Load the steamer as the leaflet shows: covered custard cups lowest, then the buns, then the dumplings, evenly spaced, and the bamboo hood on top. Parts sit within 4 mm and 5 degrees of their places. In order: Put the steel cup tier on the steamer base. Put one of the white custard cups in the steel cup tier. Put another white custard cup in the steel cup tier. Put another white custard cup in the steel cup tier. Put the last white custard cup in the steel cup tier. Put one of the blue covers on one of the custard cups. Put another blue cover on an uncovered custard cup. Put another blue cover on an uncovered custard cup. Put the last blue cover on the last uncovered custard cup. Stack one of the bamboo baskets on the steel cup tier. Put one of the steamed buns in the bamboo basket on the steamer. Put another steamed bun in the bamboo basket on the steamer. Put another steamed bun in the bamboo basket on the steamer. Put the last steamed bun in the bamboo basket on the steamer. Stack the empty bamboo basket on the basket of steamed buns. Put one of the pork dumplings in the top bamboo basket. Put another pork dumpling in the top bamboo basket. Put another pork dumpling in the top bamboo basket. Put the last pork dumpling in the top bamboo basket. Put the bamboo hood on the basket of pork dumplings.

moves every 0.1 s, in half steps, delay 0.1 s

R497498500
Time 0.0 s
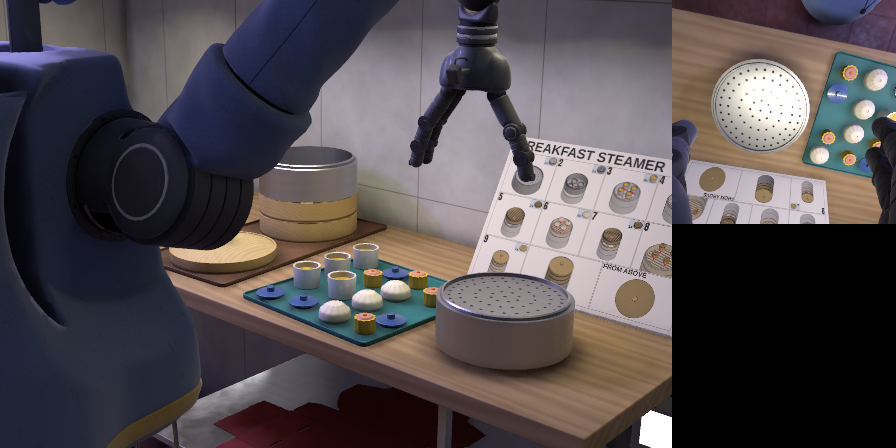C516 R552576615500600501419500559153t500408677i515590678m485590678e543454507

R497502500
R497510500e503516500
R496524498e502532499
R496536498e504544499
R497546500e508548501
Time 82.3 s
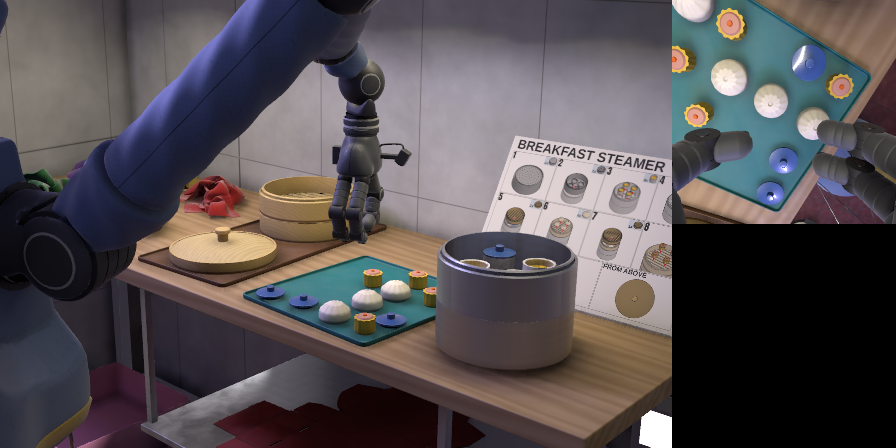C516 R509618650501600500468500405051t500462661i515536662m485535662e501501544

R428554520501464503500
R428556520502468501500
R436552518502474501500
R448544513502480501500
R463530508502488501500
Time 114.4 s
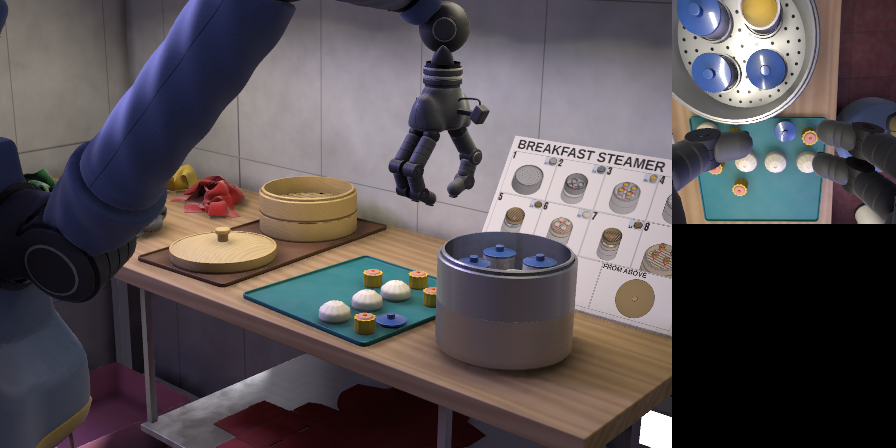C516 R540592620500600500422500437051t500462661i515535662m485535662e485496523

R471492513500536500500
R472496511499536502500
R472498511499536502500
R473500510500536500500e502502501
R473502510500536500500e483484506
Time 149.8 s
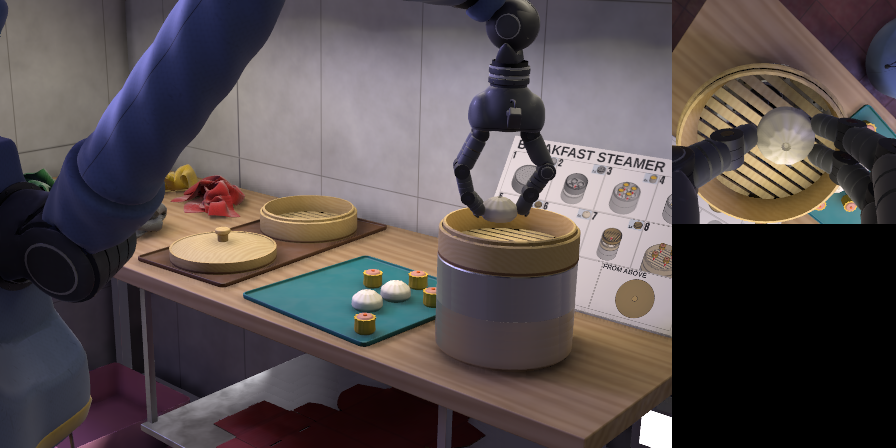C516 R565590603499600501400499509045t500466677i515533678m485533678e483493526

R518500490498502499500
hold
hold
hold
R498504499499502497500
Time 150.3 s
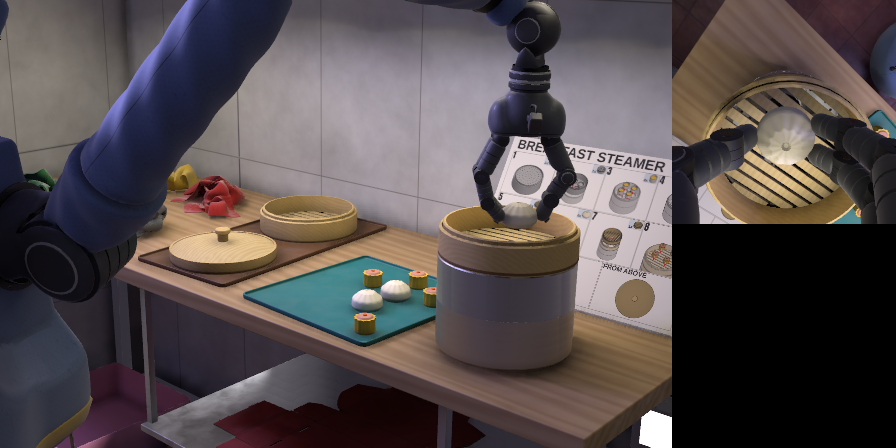C516 R570591601499600500400499509045t500466677i515533678m485533678e485494527

R500512500
R497526501500502500500
R496536500500502500500
R497540498500502500500
R497534498
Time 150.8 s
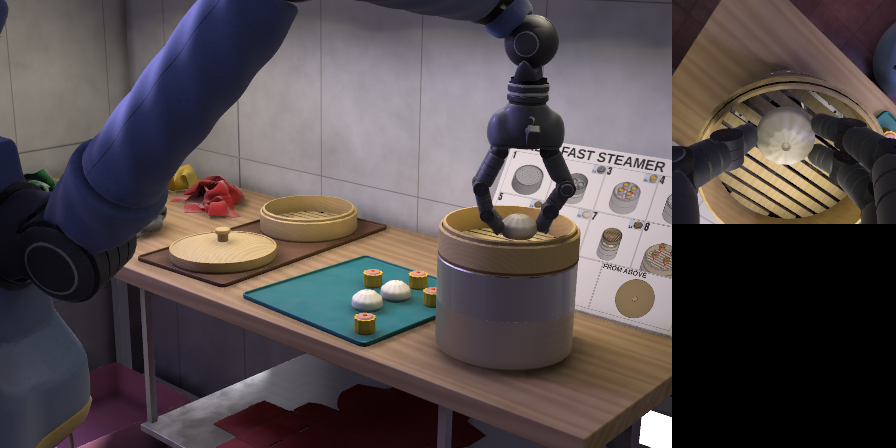C516 R570596601500600500401500511045t500466677i515533678m485533678e487497526

R498526499
R496516500
R496506500
hold
hold
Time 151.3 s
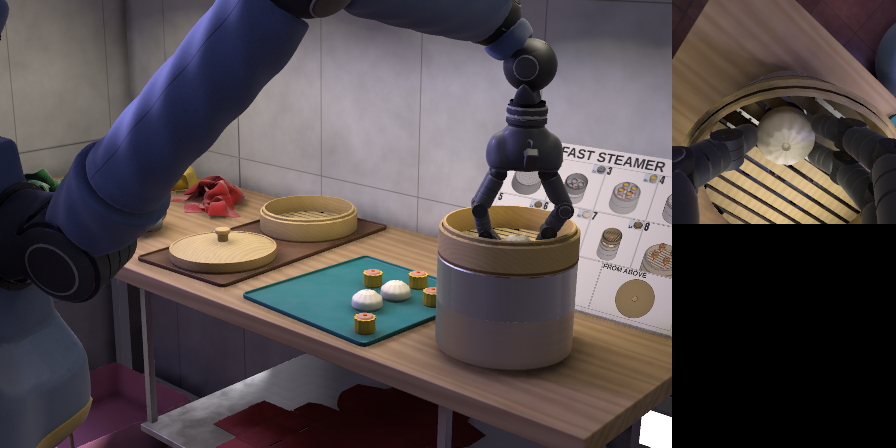C516 R570604601500600500401500512045t500466677i515533678m485533678e490500523

Rt500506499i500495499m500495499
R498494499t500502500i500498500m500498500
Rt500499500i500501500m500501500
R498492499t500498500i500502500m500502500
R496484500500502500500t500497500i500504500m500504500
R492470502500504500500t500497500
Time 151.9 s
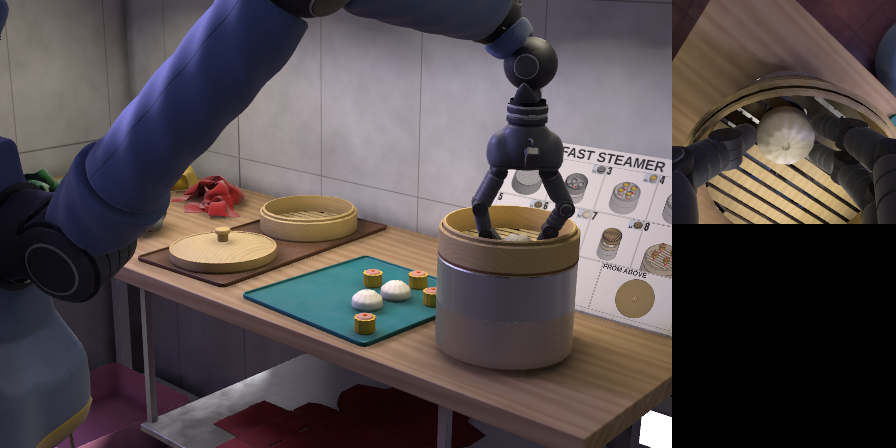C516 R570603601500600500401500512049t500464677i515535678m485535678e490500524

R479454511500510500500
R465442523500516500500
R444442539500522500500
R428450550500526500500
R421468558500532500500
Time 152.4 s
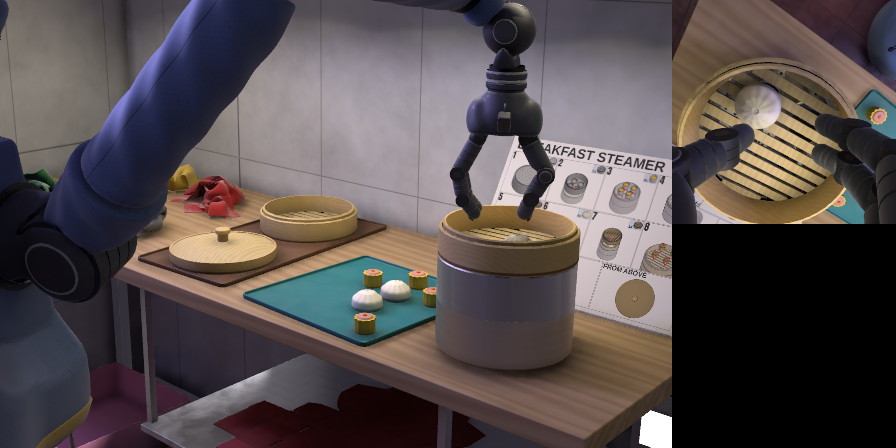C516 R561590608500600500403500526054t500461677i515537678m485538678e485495525

R419484561500534500500
R420498560500534500500
R423510559502536501500e519512507
R427522556501536503500e529518510
R432532555501536503500e538526511
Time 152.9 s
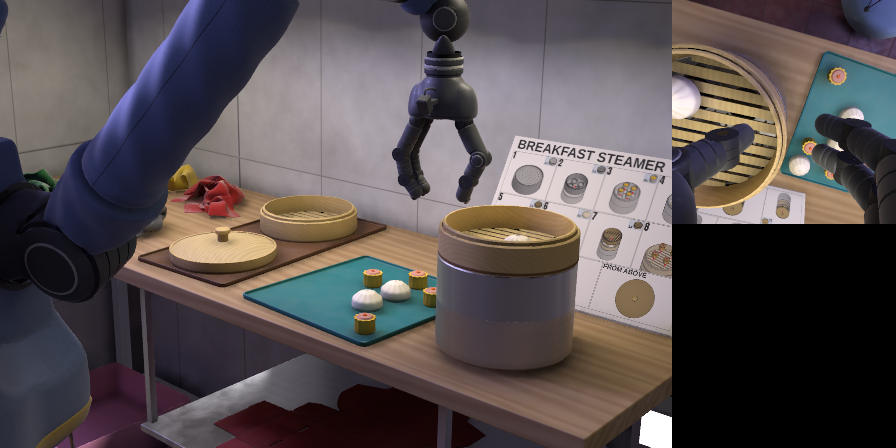C516 R540589624501600499417502556054t500461677i515537678m485538678e485495526

R440544553502536501500
R444554551502536501500
R451562547502536501500
R456572546502536501500
R462580545503536502500
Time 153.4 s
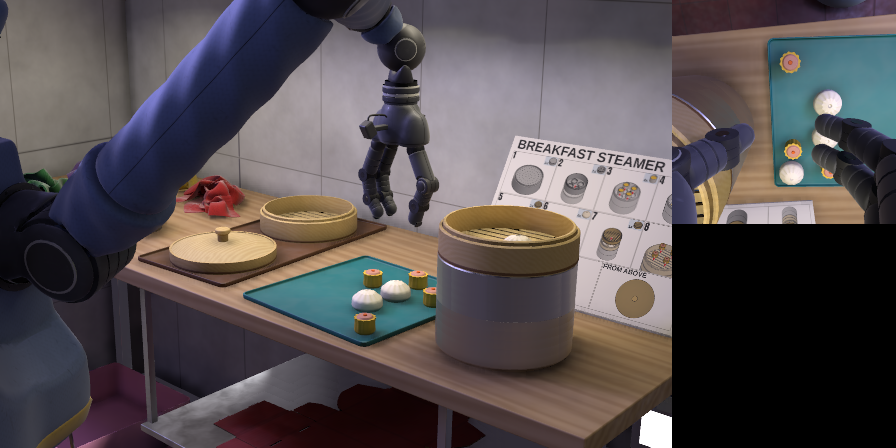C516 R527602637501600499438502578054t500461677i515537678m485538678e496501532

R464584544503534502500
R466586541502532501500
R469584540502528501500
R473576533502522501500
R480562525502516501500
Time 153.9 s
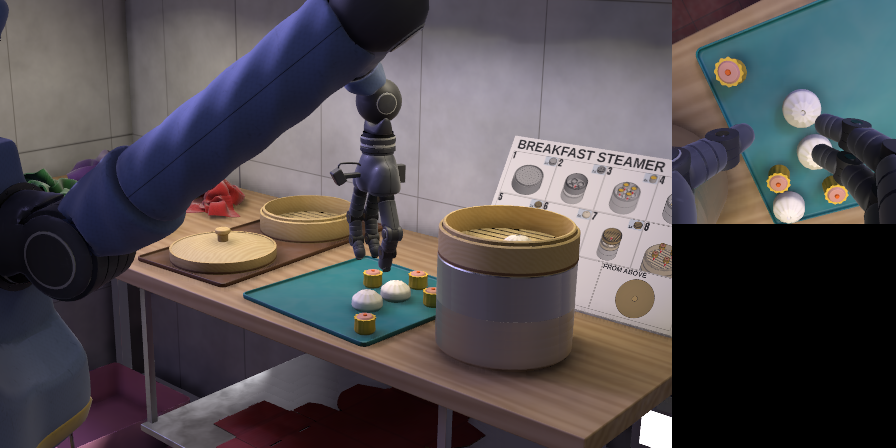C516 R517627650500600499466501594054t500461677i515537678m485538678e511512543

R485544517503512499500
R488528512
R492512505502502501500
hold
hold
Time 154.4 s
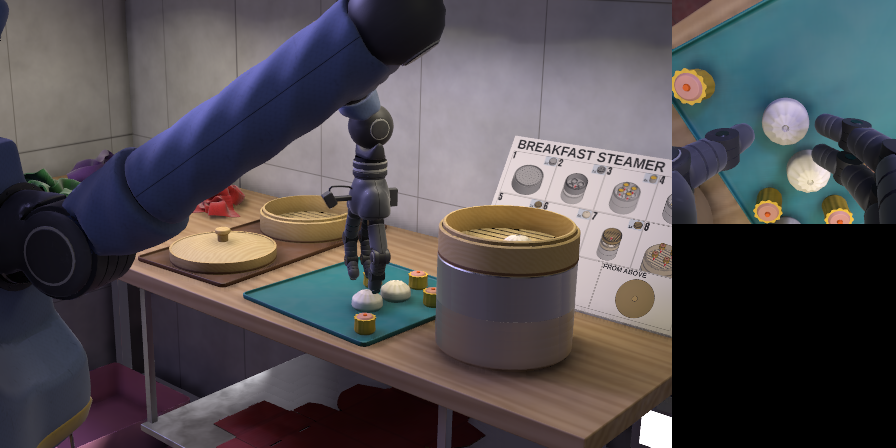C516 R514636654500600499474500596054t500461677i515537678m485538678e516516549

hold
R498502499t500496500i500504500m500504500
R497510498
R497520498e511512502
R497528498e513514505
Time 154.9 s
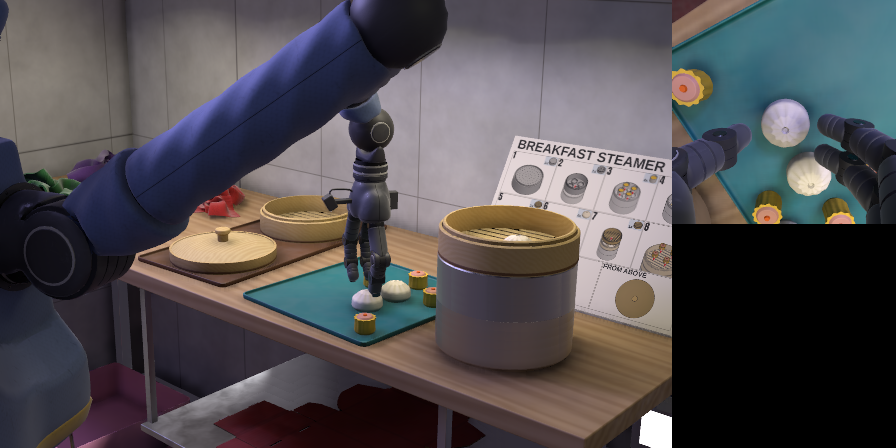C516 R514638654499600500473500596060t500458677i515540678m485540678e517517549

R496532500
R496530500
R498520499
R498510499
R497504498
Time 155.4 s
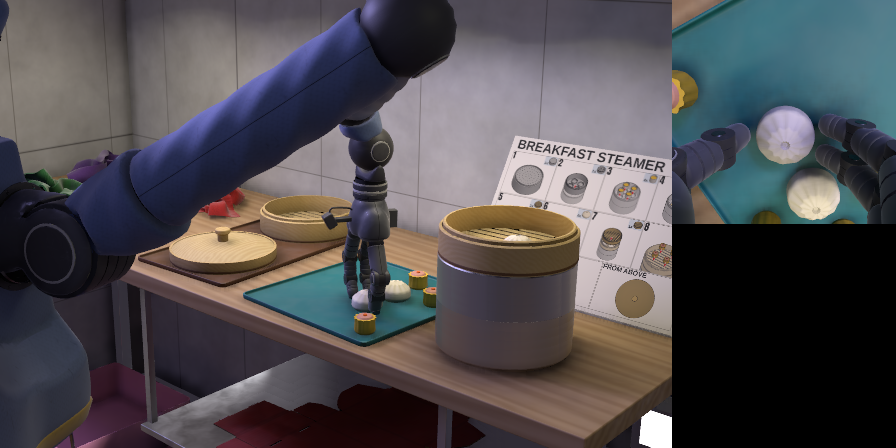C516 R514646654499600500473500596061t500458677i515541678m485541678e520520551

hold
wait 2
Rt500506500i500495500m500495500
hold
Ri500495500m500495500
Rt500506500i500494500m500495500
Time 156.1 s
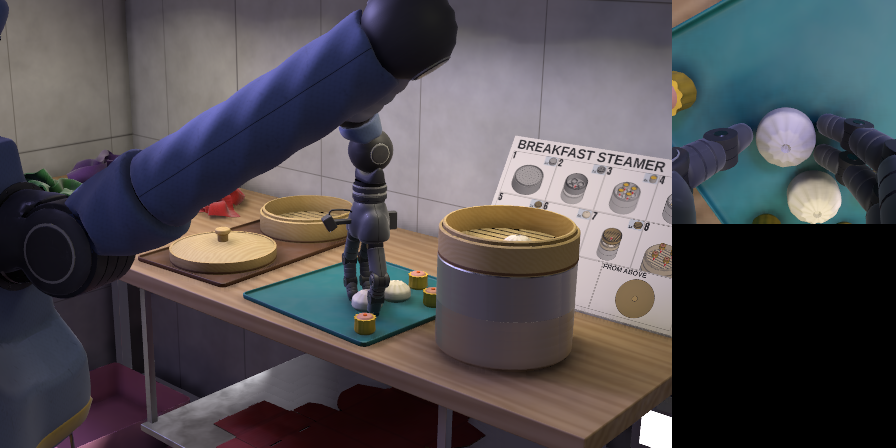C516 R514646654499600500473500596055t500461677i515538678m485538678e520521551

Rt500506500i500494500m500494500
Rt500506500i500494500
Rt500503499i500498499m500498499
Rt500505498i500496499m500496499
Rt500508497i500494498m500494498
Rt500509497i500493498
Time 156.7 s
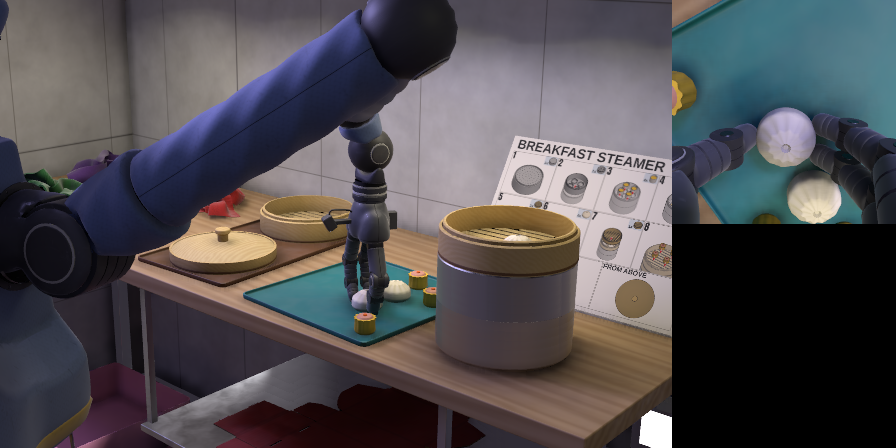C516 R514646654499600500473500596047t500465677i515534678m485535678e520521551

R498490499t500509498m500493498
R498478499
R501460498
R509440496
R521420492499502497500
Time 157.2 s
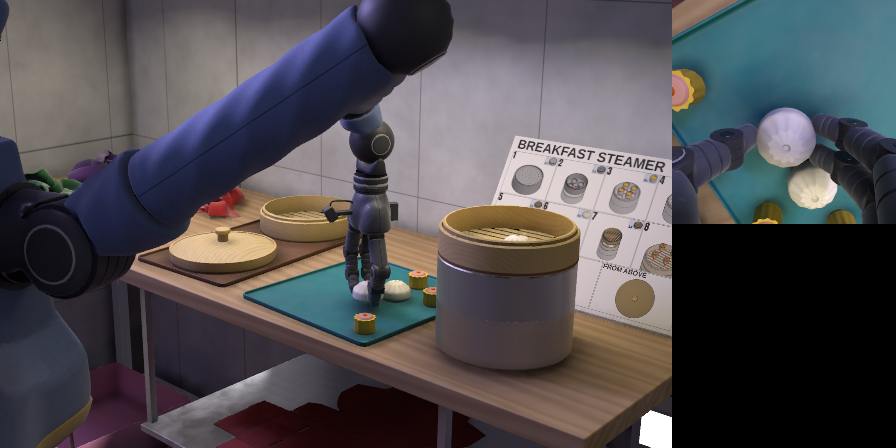C516 R515641653500600500473500596046t500466677i515534678m485534678e519519550

R530408488
R536404487501500498500
R539406486502500497500
R544408482
R546408481500502496500
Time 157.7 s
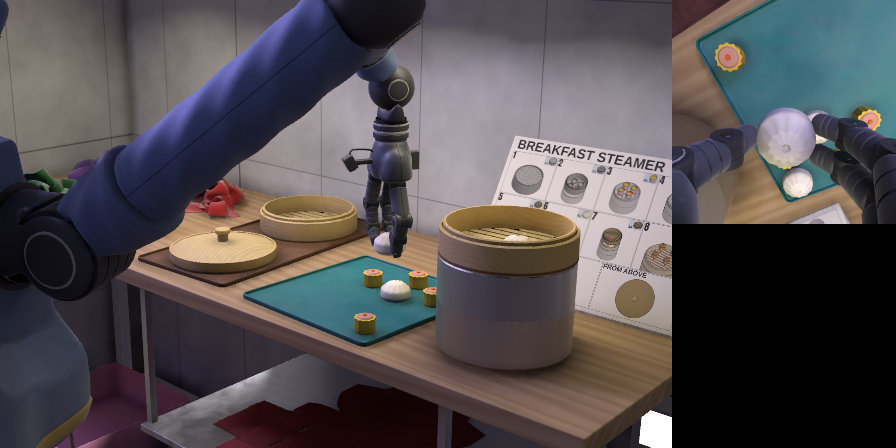C516 R525616650502600502474499597046t500466677i515534678m485534678e510511542

R551410481502502497500e443446490
R555416474502502497500e431434494
R562424467501502494500e447454492
R570438460501502494500e470480487
R579454454503502495500e485496482
